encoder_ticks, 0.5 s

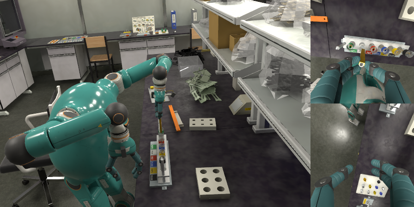R joints 81 104 -49 114 112 -100 3, 360 -398 1100, 0 0 -100, 85 53 0, 42, tips 0 -30 146, 12 29 146, -12 29 147. L joints 98 69 -62 129 -68 92 14, 321 151 1043, -8 -4 -100, 35 -94 1, 6, tips 0 12 145, 12 -12 147, -12 -10 147. Torso joints 468. Base. Camera 713 -1073 1702, -29 86 -42, 96 28 -8
2973,3236,1485,3341,3322,912,2079,42,0,-30,146,12,29,146,-12,29,147,3165,2838,1338,3515,1274,3096,2202,6,0,12,145,12,-12,147,-12,-10,147,468,0,0,2048

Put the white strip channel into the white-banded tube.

2973,3235,1485,3342,3321,913,2079,42,0,-29,145,12,29,146,-12,29,147,3187,2819,1300,3515,1262,3095,2334,0,0,9,144,12,-8,145,-12,-8,146,469,0,0,2048
